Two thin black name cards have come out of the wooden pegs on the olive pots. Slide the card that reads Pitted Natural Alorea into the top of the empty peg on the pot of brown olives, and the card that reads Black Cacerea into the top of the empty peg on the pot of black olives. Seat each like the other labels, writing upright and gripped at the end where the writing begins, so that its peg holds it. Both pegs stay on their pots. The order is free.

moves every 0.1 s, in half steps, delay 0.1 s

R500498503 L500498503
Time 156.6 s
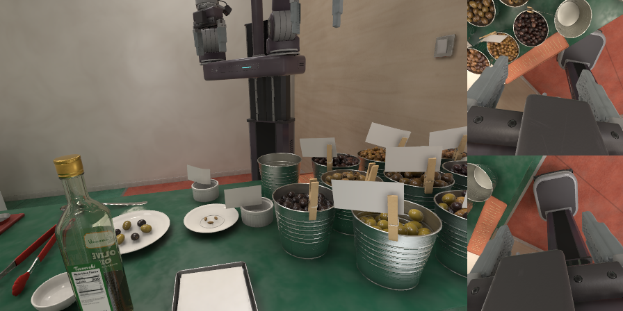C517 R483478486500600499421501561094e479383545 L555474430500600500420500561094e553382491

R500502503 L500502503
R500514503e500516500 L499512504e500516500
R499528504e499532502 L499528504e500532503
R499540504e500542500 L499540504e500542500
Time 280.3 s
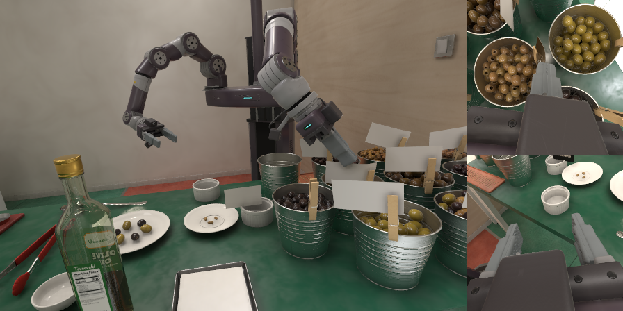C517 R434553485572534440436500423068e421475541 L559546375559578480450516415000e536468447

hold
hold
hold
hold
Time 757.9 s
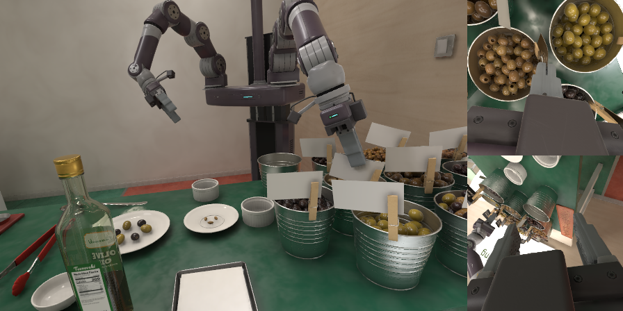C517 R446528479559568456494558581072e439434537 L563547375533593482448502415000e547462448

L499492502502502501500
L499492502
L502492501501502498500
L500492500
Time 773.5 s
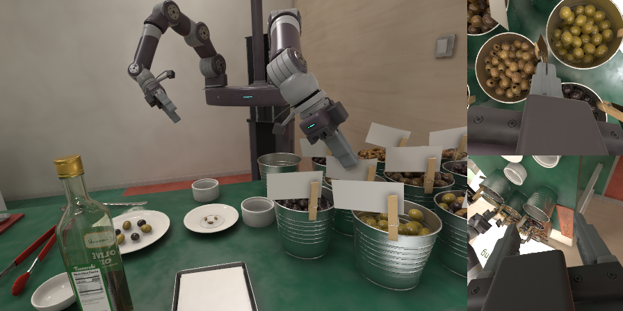C517 R446528479559568456494558581072e439434537 L559546375552583483444519420000e538469447

hold
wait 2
L497498503500500497500
L497498503498500496500
L497498503
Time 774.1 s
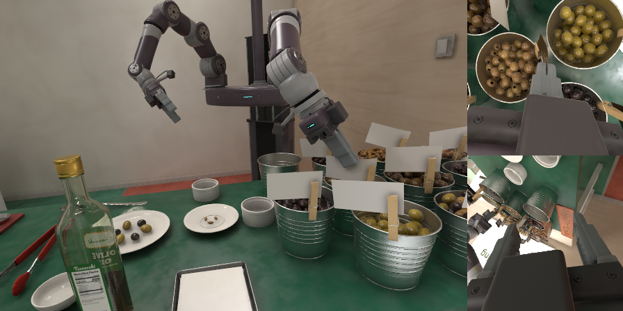C517 R446528479559568456494558581072e439434537 L559546375553583483444519419000e538469447

hold
hold
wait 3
L502496504500500503500
hold
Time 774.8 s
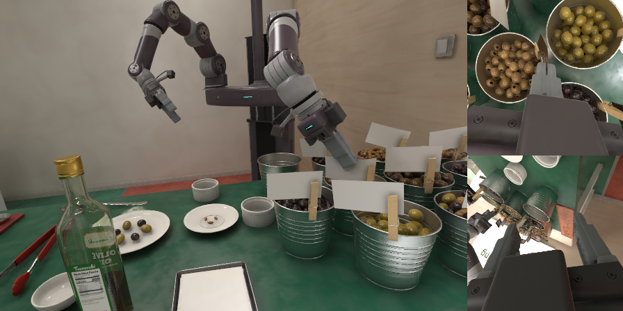C517 R446528479559568456494558581072e439434537 L558547375554582482444519419000e537469447

hold
hold
hold
hold
L500498503
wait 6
L500498503500500500522
hold
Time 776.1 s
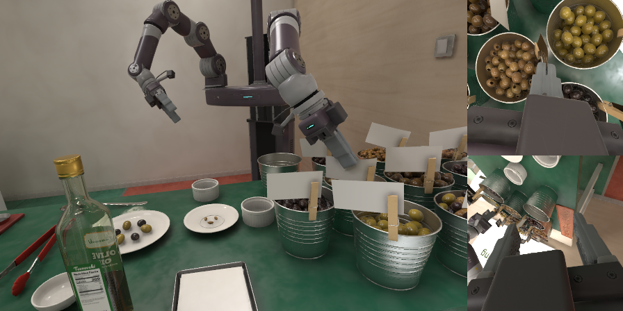C517 R446528479559568456494558581072e439434537 L559547375553583483444519419000e538469447

hold
L500496503
hold
hold
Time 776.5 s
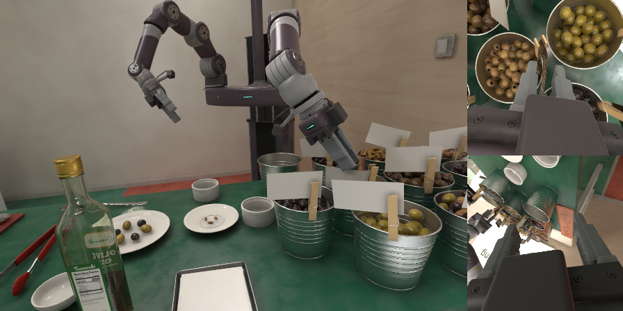C517 R446528479559568456494558581072e439434537 L559547375553583483444519419022e538469447

hold
hold
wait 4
L500504503500496503500
L500512503502492507500
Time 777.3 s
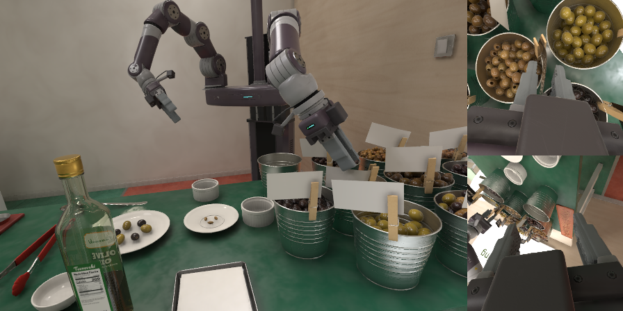C517 R446528479559568456494558581072e439434537 L559547375553583483444519419022e538469447

L500516503
L502516504500498503500
L503516505
L503514505
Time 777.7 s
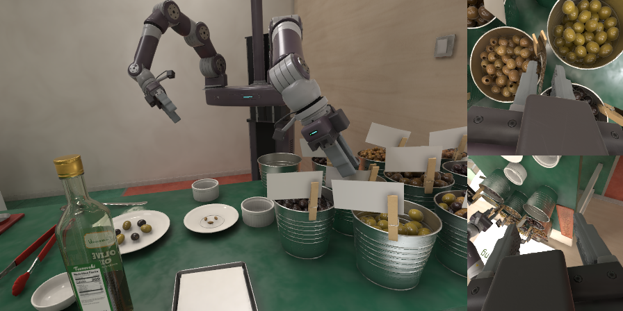C517 R446528479559568456494558581072e439434537 L559551375551585486446518417022e539473446

L500508506
hold
hold
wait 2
L500498503500498500478
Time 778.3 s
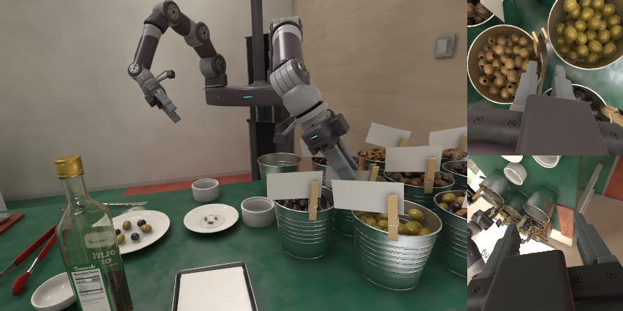C517 R446528479559568456494558581072e439434537 L559552375551585485446518417022e539474446

hold
hold
hold
L500494503
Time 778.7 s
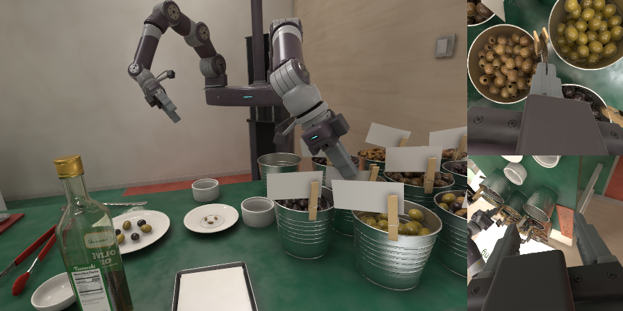C517 R446528479559568456494558581072e439434537 L559553375551585486447518417000e539475446

L499490502500502503500
L496488502499502504500
L497488503499500504500
L497486503
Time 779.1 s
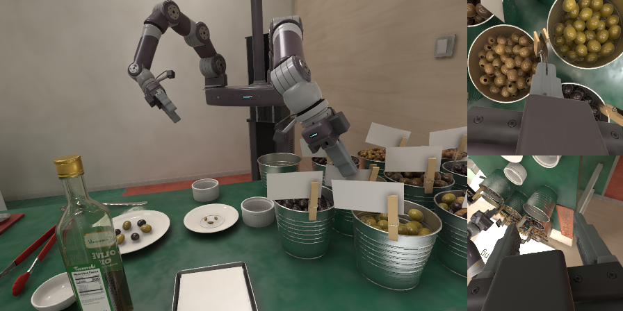C517 R446528479559568456494558581072e439434537 L559551375549586485446517417000e539473446

L499486502500500503500
L499486502
L499486502500502503500
hold
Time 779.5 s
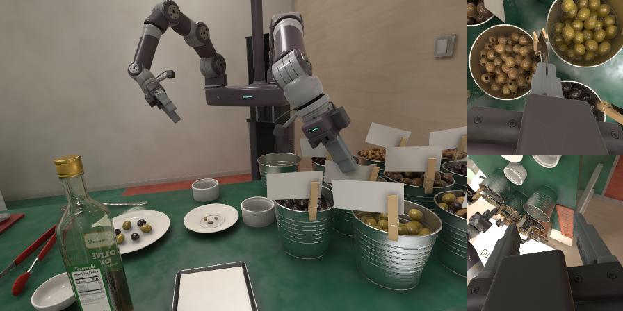C517 R446528479559568456494558581072e439434537 L558549375548587485446516417000e540471446

L500494503
hold
hold
L499496504
hold
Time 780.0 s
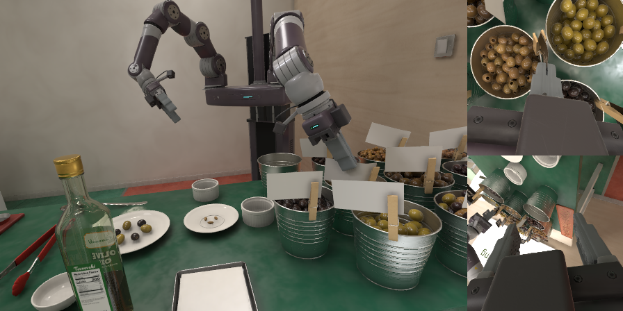C517 R446528479559568456494558581072e439434537 L558548375547587485445516418000e540470446

hold
hold
hold
hold
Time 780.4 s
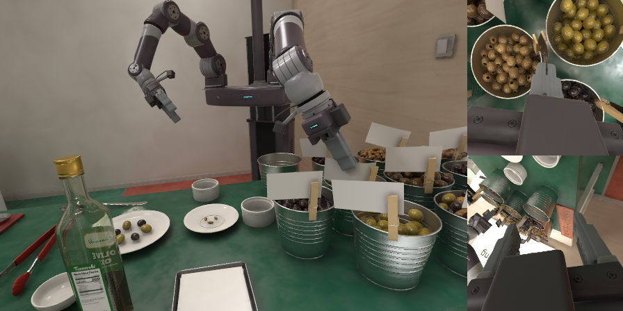C517 R446528479559568456494558581072e439434537 L558548375547587485445515418000e540470446

hold
hold
hold
hold
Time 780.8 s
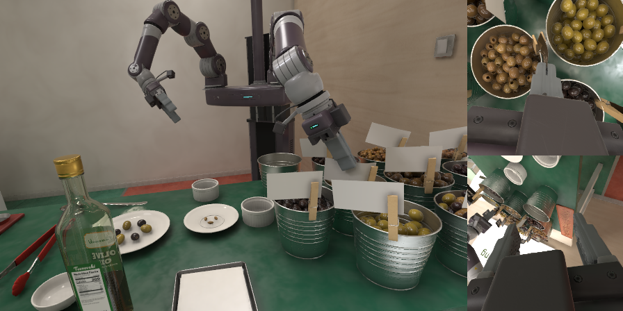C517 R446528479559568456494558581072e439434537 L558548375547587485445515418000e540470446

hold
hold
L500492503
L502488501
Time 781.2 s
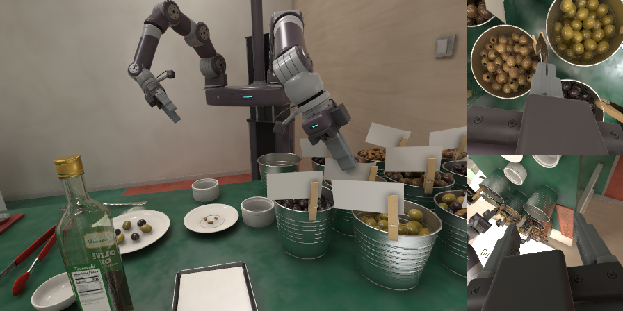C517 R446528479559568456494558581072e439434537 L558548375547587485445516418000e540470446

L502486501
L502488501
L499488502
L499486502
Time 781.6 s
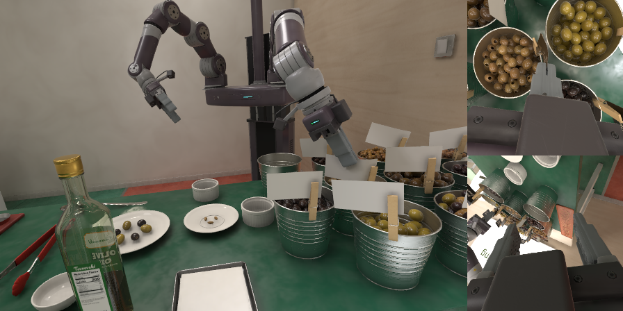C517 R446528479559568456494558581072e439434537 L558546374547587485445515418000e540469446

L502486501
L502488501
L500492503
hold
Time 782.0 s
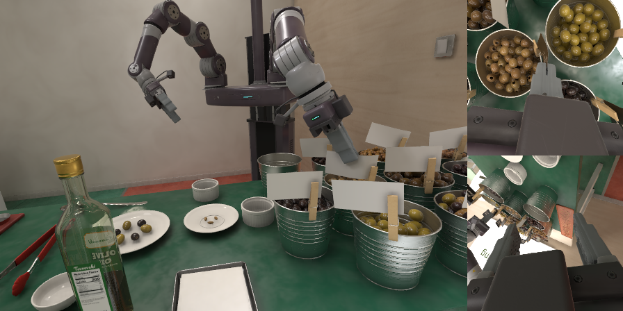C517 R446528479559568456494558581072e439434537 L559544374547587485445515418000e540468447

hold
L500484500502498501500
L503472497
L504468498503498500500
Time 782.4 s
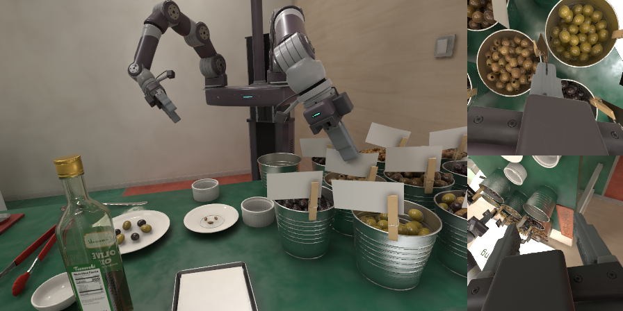C517 R446528479559568456494558581072e439434537 L559542374546588486446516417000e540468446

L504466498
L504470498503498500500
L505472497
L508478499501498498500
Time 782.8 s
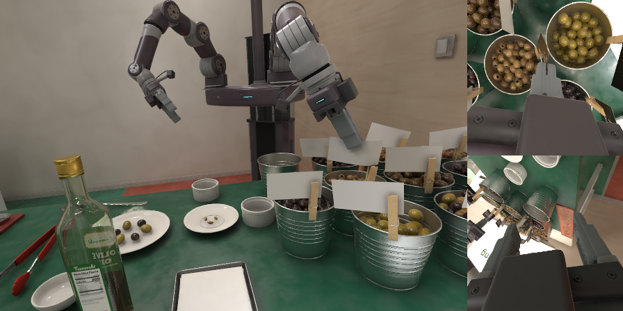C517 R446528479559568456494558581072e439434537 L559536372546588488447517417000e541468446

L510480501501498498500
L507488504
L503494503
hold
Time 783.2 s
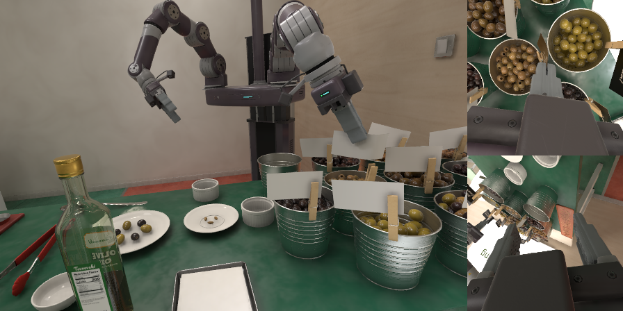C517 R446528479559568456494558581072e439434537 L561533372547588490447518417000e542470445

hold
hold
L499504507497500500500
L499512510495500503500
L499514510495502503500
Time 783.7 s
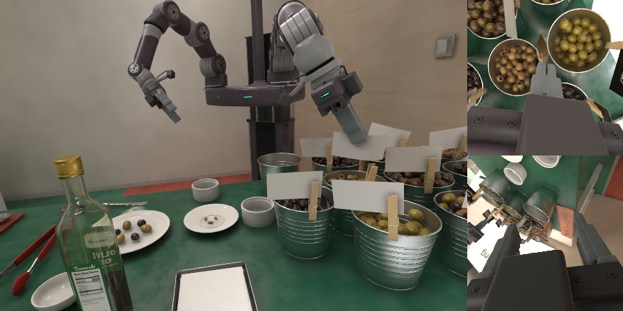C517 R446528479559568456494558581072e439434537 L561534372547588489447517417000e542469446

L499514510
L499514507
L499514504
L499516504
